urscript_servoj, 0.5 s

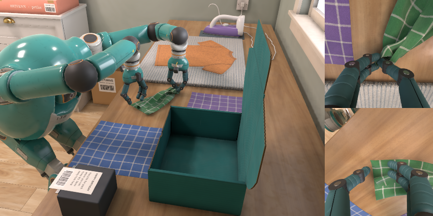R joints 142 31 -80 99 106 -85 29, 414 103 789, 0 4 -100, 36 93 3, 36, tips 0 -27 145, 12 26 147, -12 26 147. L joints 111 79 -56 102 -82 102 -118, 539 268 792, 0 0 -100, -98 -21 0, 0, tips 0 5 146, 12 -5 147, -12 -5 147. Torso joints 229. Base. Camera 953 -783 1382, -36 77 -53, 91 42 0
servoj([2.4738, 0.5427, -1.3932, 1.7200, 1.8442, -1.4881, 0.5101]) # right
rq_move(183) # right
set_thumb([0.000, -0.027, 0.145]) # right
set_index([0.012, 0.026, 0.147]) # right
set_middle([-0.012, 0.026, 0.147]) # right
servoj([1.9445, 1.3874, -0.9734, 1.7835, -1.4390, 1.7827, -2.0510]) # left
rq_move(255) # left
set_thumb([0.000, 0.005, 0.146]) # left
set_index([0.012, -0.005, 0.147]) # left
set_middle([-0.012, -0.005, 0.147]) # left
set_torso([0.229])
set_base([0.000, 0.000, 0.0000])

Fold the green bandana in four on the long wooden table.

servoj([2.4531, 0.5342, -1.4062, 1.7284, 1.8147, -1.4682, 0.5110]) # right
rq_move(194) # right
set_thumb([0.000, -0.023, 0.146]) # right
set_index([0.012, 0.021, 0.147]) # right
set_middle([-0.012, 0.022, 0.146]) # right
rq_move(254) # left
set_thumb([0.000, -0.027, 0.124]) # left
set_index([0.012, 0.022, 0.132]) # left
set_middle([-0.012, 0.019, 0.132]) # left
